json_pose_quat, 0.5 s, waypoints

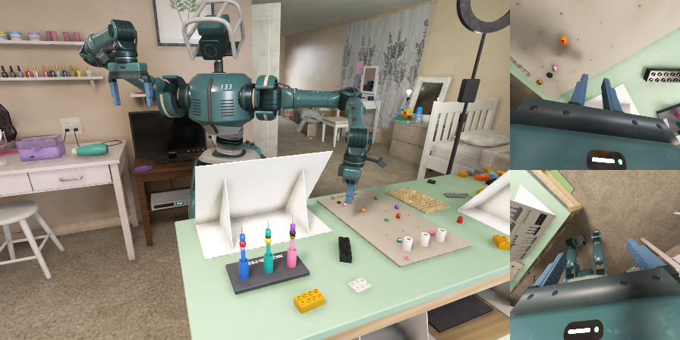R 377 -177 404, 0 0 -100, 0 -100 0, 110. L 296 544 90, 0 0 -100, 97 -23 0, 26. Base. Camera 1187 414 504, -92 -21 -35, -22 98 -1
{"right": {"position": [0.377, -0.177, 0.404], "rotation": [0.000, -1.000, 0.000, 0.000], "gripper": 0.110}, "left": {"position": [0.296, 0.544, 0.090], "rotation": [0.002, 0.784, 0.621, 0.002], "gripper": 0.026}, "base": [0.000, 0.000, 0.000]}

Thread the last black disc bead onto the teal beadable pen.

{"left": {"position": [0.179, 0.523, 0.054], "rotation": [0.002, 0.755, 0.656, -0.001]}}
